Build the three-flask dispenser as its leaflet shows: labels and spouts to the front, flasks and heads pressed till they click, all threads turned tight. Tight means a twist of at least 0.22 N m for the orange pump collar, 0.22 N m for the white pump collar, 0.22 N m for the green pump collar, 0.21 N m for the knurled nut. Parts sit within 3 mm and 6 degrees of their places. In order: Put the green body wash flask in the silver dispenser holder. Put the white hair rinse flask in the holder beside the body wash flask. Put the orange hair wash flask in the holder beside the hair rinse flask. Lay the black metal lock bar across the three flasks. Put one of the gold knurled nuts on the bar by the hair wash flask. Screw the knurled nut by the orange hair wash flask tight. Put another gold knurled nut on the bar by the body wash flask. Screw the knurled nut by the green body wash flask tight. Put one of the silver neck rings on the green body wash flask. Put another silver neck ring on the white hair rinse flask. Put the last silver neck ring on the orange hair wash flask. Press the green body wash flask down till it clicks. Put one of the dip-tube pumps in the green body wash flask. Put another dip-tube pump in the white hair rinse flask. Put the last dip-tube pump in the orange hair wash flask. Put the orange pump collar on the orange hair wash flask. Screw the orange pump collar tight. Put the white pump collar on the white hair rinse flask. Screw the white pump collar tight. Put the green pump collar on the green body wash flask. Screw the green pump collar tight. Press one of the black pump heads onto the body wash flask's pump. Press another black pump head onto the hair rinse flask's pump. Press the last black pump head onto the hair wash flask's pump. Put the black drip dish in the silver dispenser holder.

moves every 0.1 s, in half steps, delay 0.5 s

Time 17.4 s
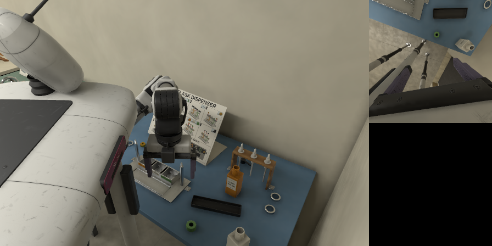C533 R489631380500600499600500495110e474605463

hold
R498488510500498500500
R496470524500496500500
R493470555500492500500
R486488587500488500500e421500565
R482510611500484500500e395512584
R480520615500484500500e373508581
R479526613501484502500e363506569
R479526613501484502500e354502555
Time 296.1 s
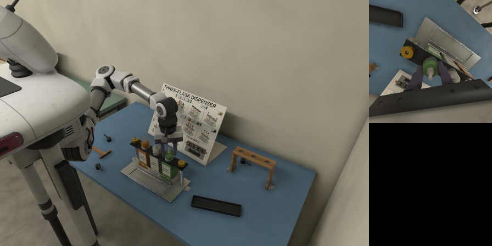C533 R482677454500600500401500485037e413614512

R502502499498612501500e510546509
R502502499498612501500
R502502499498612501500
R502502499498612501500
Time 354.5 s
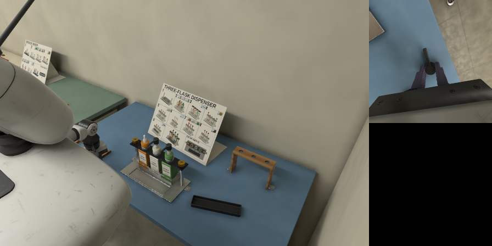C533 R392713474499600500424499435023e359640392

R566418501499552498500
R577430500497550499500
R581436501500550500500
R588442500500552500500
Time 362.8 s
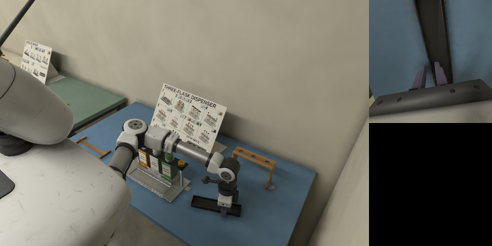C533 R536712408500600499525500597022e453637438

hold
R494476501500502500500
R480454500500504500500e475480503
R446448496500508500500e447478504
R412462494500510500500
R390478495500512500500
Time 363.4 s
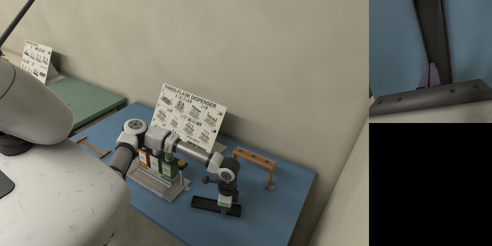C533 R536712408500600499525500597002e453637438

R383490498501514502500
R383498503499514503500
R383498509498514501500
R386498519498514501500
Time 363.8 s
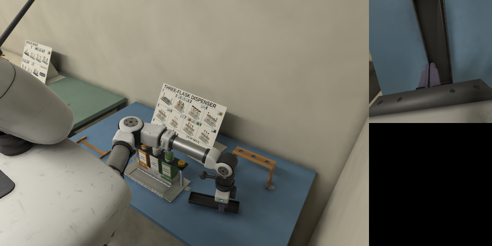C533 R531705408500600500528500596002e447634439

R388498529501514502500
R391498540501514502500
R396498551501514502500e377502437
R403498562498514501500
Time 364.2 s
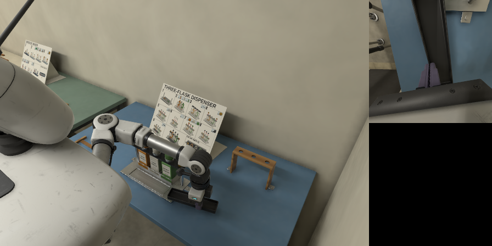C533 R508702407501600500537500593002e424631437

R409498570498514501500
R413500574501514502500
R417502573501512502500
R434512558501510502500
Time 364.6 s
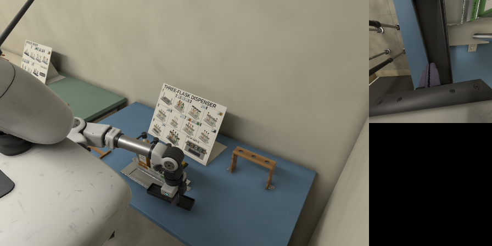C533 R485702412501600500546499589002e398630429

R456520539
R480518520
R493506508
hold
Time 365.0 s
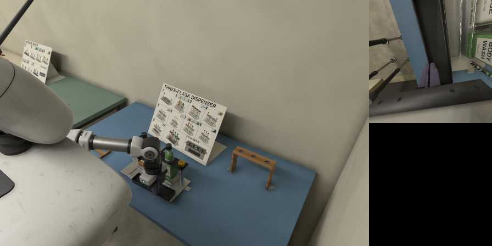C533 R466702426501600499555500584002e377631414

hold
hold
hold
R502500499
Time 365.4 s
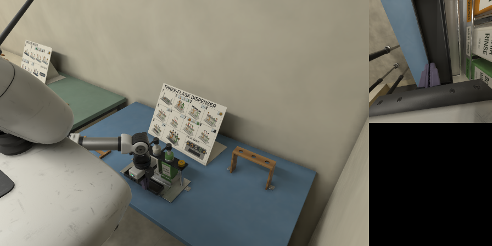C533 R456705435500600500558500581002e371632408

hold
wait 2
R507504510505500498500
R513508518509502496500
R516510526511502495500
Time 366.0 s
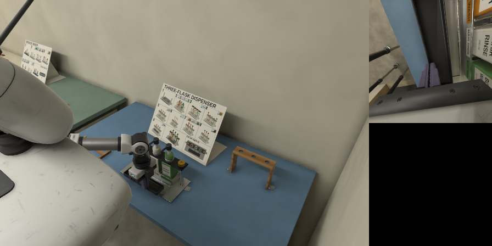C533 R456704435500600500558500581002e371632408

R516512526512500497500
R515512524510500498500
R513514518505500498500
R507514510
R502514504
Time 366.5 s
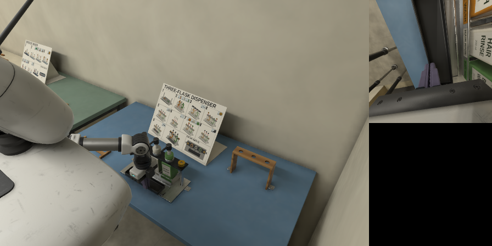C533 R457705436501600503559497581002e371632409

R501508497
R501504493
R501504493495500502500
R499506498491500504500
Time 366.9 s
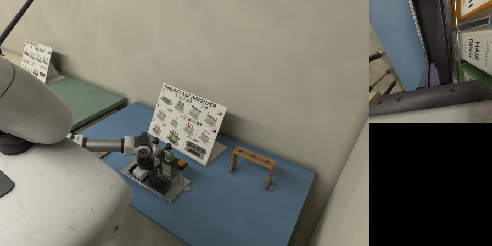C533 R460708441503600509559491580002e373634411

R500506500487500506500
R500508500489500505500
R500506500493500503500
hold
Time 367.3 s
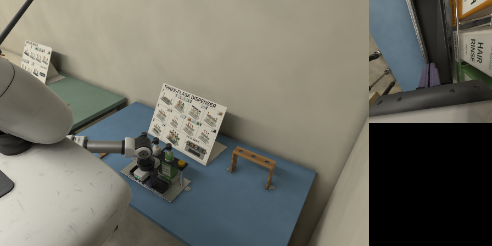C533 R460710441504599509559490580002e373635411

hold
R500500500500500500500
hold
hold
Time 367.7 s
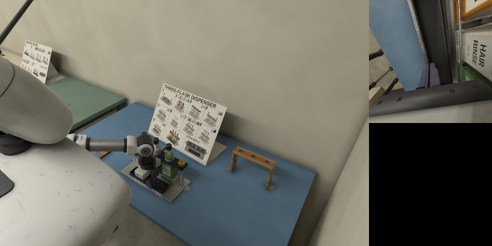C533 R460710441501600502559498581002e375635413

hold
R500500500500500500512
hold
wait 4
R498484496
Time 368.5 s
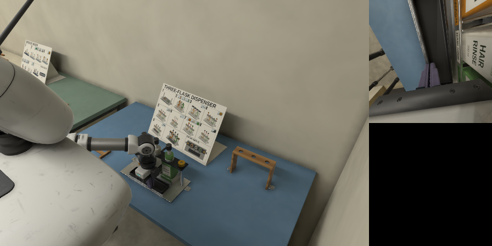C533 R460710441500600501558499581002e376635414

R493466490
R480442474
R469424461498500501540
R473406464498500501540
R484394479500500500540
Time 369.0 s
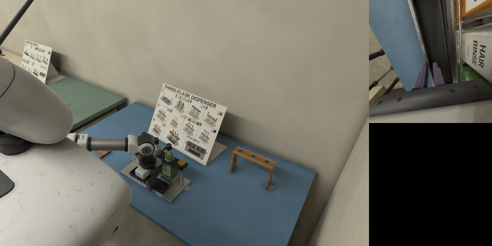C533 R460710441500600501558499581014e376635414

R491388489500500500540
R495386494498500501540
R495386494498500501540
R496386495498500501532
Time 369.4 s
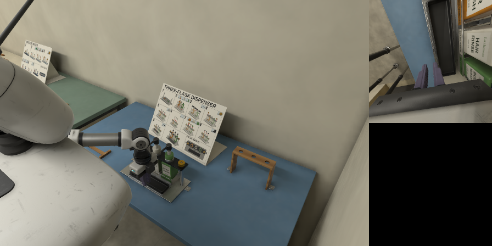C533 R456697435500600500558499581014e372629409

R496384495
R496388495
R496408495
R497432497
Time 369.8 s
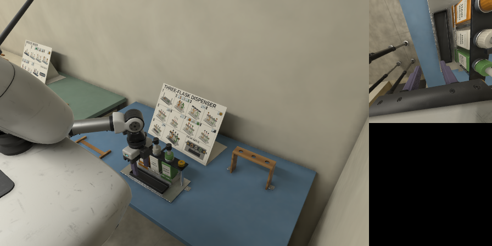C533 R454674432500600501559499581054e369618402

R499464498
R500486500
hold
hold
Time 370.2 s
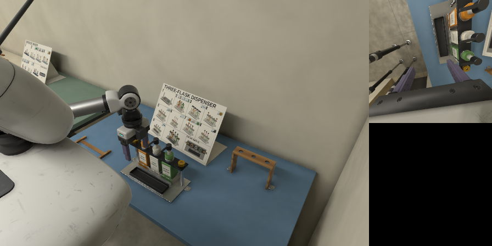C533 R453654431500600501559499581080e371609398

hold
hold
hold
hold
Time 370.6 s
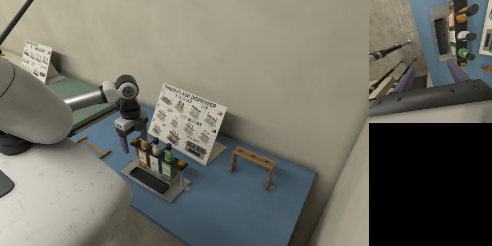C533 R453645431500600500559500581080e372606397

hold
hold
hold
hold
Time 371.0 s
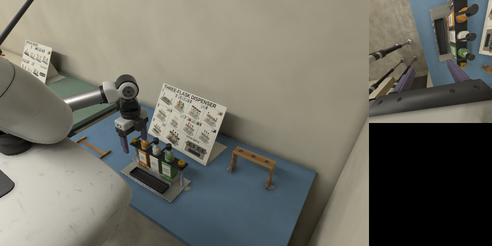C533 R453645431500600500559500581080e372606397

hold
hold
hold
hold
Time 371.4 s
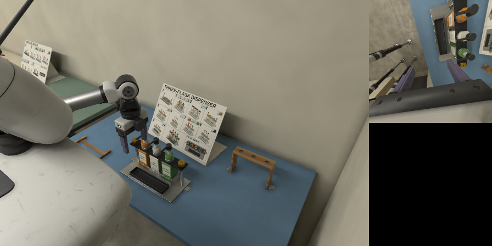C533 R453645431500600500559500581080e372606397

done
